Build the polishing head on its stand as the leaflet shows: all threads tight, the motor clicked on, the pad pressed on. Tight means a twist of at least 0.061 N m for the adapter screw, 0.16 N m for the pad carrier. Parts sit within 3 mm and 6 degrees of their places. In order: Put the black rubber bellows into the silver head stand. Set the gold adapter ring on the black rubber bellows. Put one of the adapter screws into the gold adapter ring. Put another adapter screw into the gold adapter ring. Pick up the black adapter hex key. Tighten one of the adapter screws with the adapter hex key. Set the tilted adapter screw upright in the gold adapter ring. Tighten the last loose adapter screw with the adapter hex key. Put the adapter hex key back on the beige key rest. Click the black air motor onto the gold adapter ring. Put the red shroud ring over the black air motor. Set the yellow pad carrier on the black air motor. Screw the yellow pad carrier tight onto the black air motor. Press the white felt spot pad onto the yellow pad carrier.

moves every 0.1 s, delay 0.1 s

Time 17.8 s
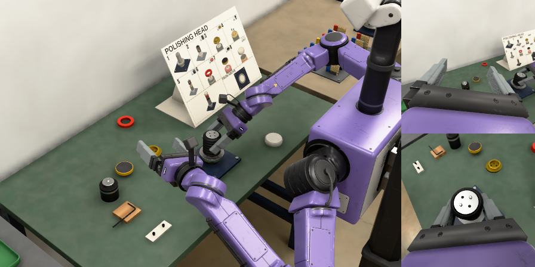C539 R511783585430566473465500594068e615732649 L477720512446507584581533549094e565758422

hold
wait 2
R505493502
R512485504
R520473507
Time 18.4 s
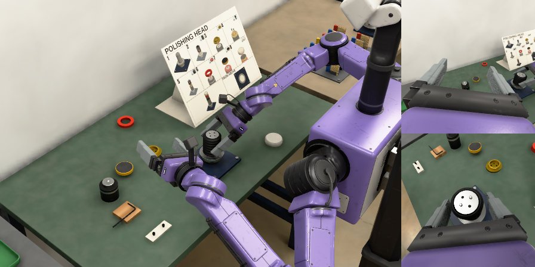C539 R511782585430566473465500594083e617731650 L477720512446507584581533549094e565758422

R526465509
R524465509
R519471507
R511482504
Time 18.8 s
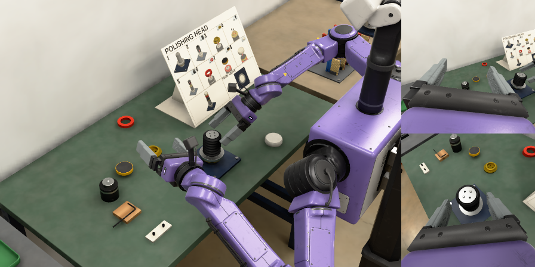C539 R519772588429566474465500594083e625724653 L477720512446507584581533549094e565758422

hold
R502498501
hold
hold
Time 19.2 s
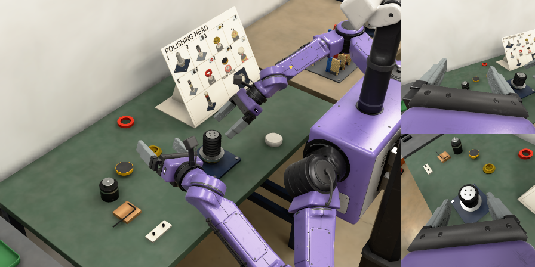C539 R521768589430566473465500594083e627723654 L477720512446507584581533549094e565758422

hold
R507496508500501499500 L499497512499499498500
R516491518500503499500 L497493526498498496500
R527484531500505499500 L496488545496497493500
R535481540500507499500 L496485557495496491500
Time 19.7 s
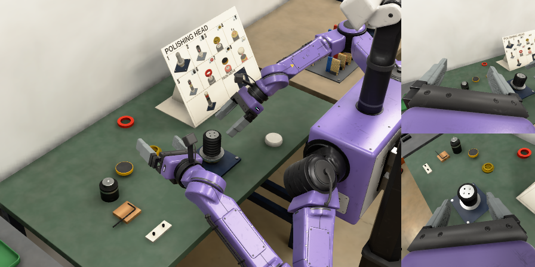C539 R523767591430566474466500594083e630722654 L476719515445509583581531550094e561755421

R540478546500508499500 L495483566495495490500
R542477548500508498500 L494486568495494490500
R542476548500508498500 L494496569494493489500
R542476548500508498500 L494509567494493488497
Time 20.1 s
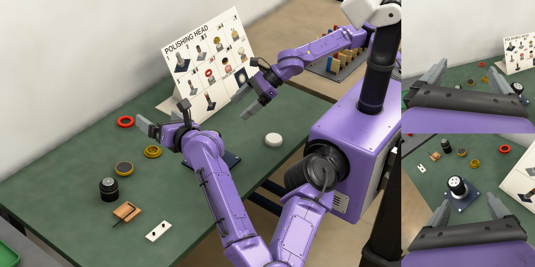C539 R537759607428567481475500597083e655719655 L474714538443522579582524552094e531733425

R543476549500508498500 L495526562494493487500
R543476549501508498500 L496542555494494487500
R543476549501508498500 L497555546494494488500
R542476548500508498500 L497562539494494489496
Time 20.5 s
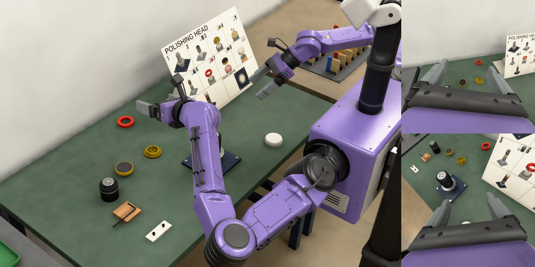C539 R550752622428568488483501599083e670720651 L472721557442534574581517556091e517721436

R541476547500508498500 L497565535494494489500
R539478544500507498500 L497566533494495489500
R532482536500506498500 L497567533494495489500
R524487527500505498500 L497567533494495490496
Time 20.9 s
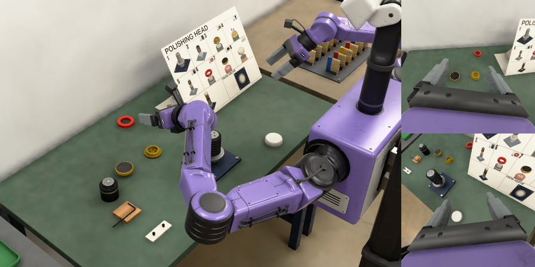C539 R564744638428570494493500600083e685723644 L471742570443547567579510560087e507715449

R513492516 L497567534494495490500e479504551
Re503499497 L498567533494495489500e482510552
L498565533494495489500
L498561530495495490497
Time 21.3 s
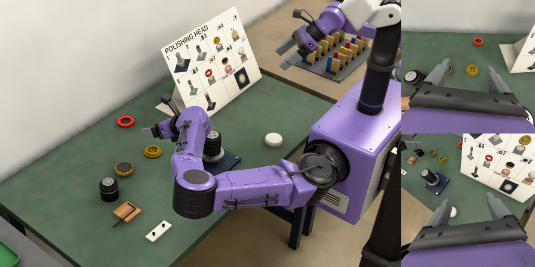C539 R570741645429571498497500600083e689725641 L470768583446560560576504565083e498717471

L499550525496496492500
L500537518497497494500
L500521510
L500510504
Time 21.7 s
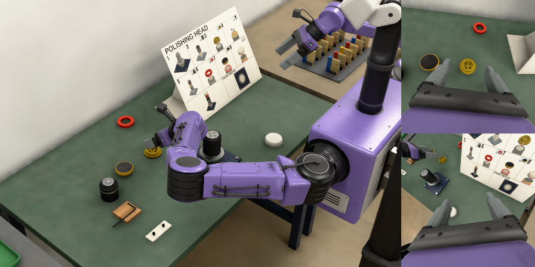C539 R570741645429571498497500600083e690724641 L470783591449567555574501568080e496720481

hold
hold
hold
L498500499500507500500
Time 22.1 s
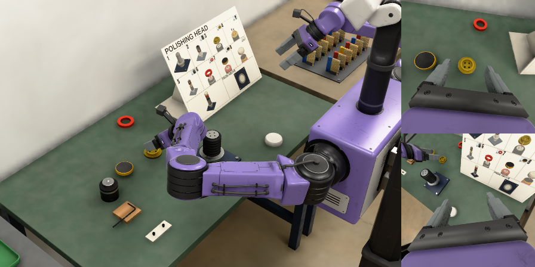C539 R570741645429571498497500600083e689724641 L470785592450568554573500568080e496721483

L496500499500515500500
L494502498499525499500
L493505499500531499500
L492513505501529500500
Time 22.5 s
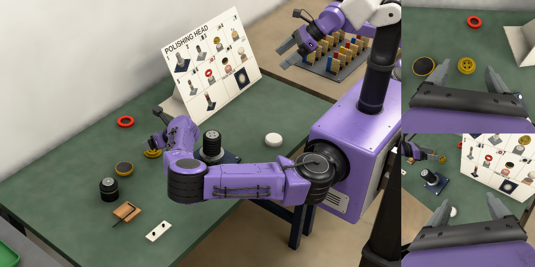C539 R570741645429571498497500600083e689724641 L468786592464569563587500549080e496720478

L491522512501522500500
L492527517501513500500
L493528517
L495525515
